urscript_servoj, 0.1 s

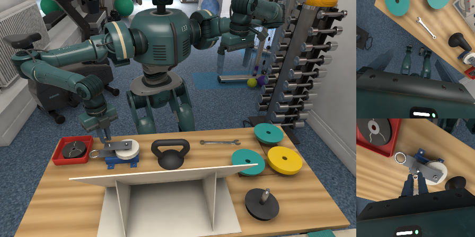R joints 39 89 -40 124 -91 89 -159, 334 -384 119, 1 0 -100, -24 97 0, 12. L joints 110 31 -81 101 -68 106 -106, 404 103 311, 0 0 -100, 0 -100 0, 110. Torso joints 377. Base. Camera 935 -423 655, -68 38 -63, 49 87 0
servoj([0.6791, 1.5562, -0.6909, 2.1647, -1.5926, 1.5536, -2.7820]) # right
rq_move(227) # right
servoj([1.9276, 0.5483, -1.4081, 1.7605, -1.1935, 1.8436, -1.8502]) # left
rq_move(0) # left
set_torso([0.377])
set_base([0.000, 0.000, 0.0000])

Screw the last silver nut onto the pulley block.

servoj([0.6769, 1.5571, -0.6894, 2.1908, -1.5916, 1.5528, -2.8611]) # right
rq_move(255) # right
set_base([0.000, 0.000, -0.0003])
